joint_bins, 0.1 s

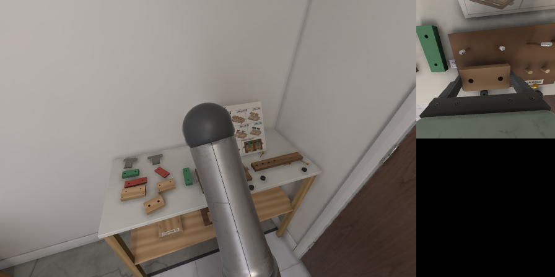R joints -14 33 -29 107 21 46 -26, 532 -74 50, 0 0 -100, -1 -100 0, 103. Torso joints 450. Base. Camera 16 123 677, 77 -25 -59, -31 -95 0

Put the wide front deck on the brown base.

128 129 129 128 128 127 128 213 128 128 128 128
